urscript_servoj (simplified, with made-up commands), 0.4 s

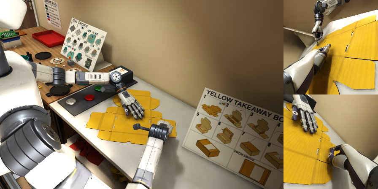R joints 28 29 -37 96 39 -50 1, 602 -104 805, 19 14 -97, 79 56 24, 0, tips 33 78 95, 28 106 124, 5 40 64, -10 38 59, -22 38 54. L joints 43 34 -49 69 101 -65 -76, 572 139 772, 2 -24 -97, -8 97 -24, 28, tips 56 -104 74, 27 -141 101, 5 -154 102, -18 -145 97, -40 -123 85. Torso joints 683. Base. Camera 72 -609 1575, 50 64 -59, 81 -58 6
right: servoj([0.4872, 0.4990, -0.6480, 1.6694, 0.6740, -0.8812, 0.0144])
right: rq_move(255)
right: set_thumb([0.033, 0.078, 0.095])
right: set_index([0.028, 0.106, 0.124])
right: set_middle([0.005, 0.040, 0.064])
right: set_ring([-0.010, 0.038, 0.059])
right: set_little([-0.022, 0.038, 0.054])
left: servoj([0.7426, 0.5877, -0.8629, 1.2117, 1.7579, -1.1280, -1.3205])
left: rq_move(180)
left: set_thumb([0.056, -0.104, 0.074])
left: set_index([0.027, -0.141, 0.101])
left: set_middle([0.005, -0.154, 0.102])
left: set_ring([-0.018, -0.145, 0.097])
left: set_little([-0.040, -0.123, 0.085])
set_torso([0.683])
set_base([0.000, 0.000, 0.0000])

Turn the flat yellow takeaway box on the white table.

right: servoj([0.4703, 0.4958, -0.6552, 1.6329, 0.6759, -0.8358, -0.0088])
right: set_index([0.029, 0.110, 0.122])
right: set_ring([-0.010, 0.037, 0.059])
left: servoj([0.7312, 0.5601, -0.8622, 1.1577, 1.7558, -1.1206, -1.3658])
left: rq_move(183)
left: set_index([0.027, -0.144, 0.096])
left: set_middle([0.004, -0.152, 0.103])
left: set_ring([-0.017, -0.145, 0.097])
set_base([0.000, 0.000, 0.0001])
